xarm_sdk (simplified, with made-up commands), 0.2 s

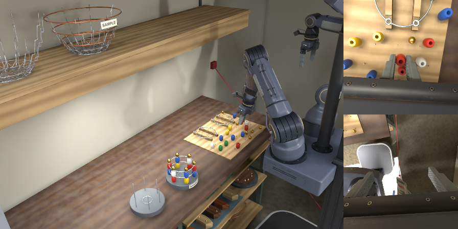R 279 -377 377, 0 0 -100, 0 -100 0, 110. L 460 -57 62, 24 1 -97, 6 -100 0, 20. Base. Camera -429 1287 993, 65 -59 -48, -69 -73 -4
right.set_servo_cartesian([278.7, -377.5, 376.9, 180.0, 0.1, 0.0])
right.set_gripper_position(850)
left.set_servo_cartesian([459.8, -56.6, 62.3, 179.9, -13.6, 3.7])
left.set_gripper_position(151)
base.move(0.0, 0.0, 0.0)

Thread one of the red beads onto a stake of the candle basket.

right.set_servo_cartesian([278.5, -377.2, 377.1, 179.9, 0.1, 0.0])
left.set_servo_cartesian([456.8, -21.0, 97.9, 180.0, -13.6, 4.7])
left.set_gripper_position(76)
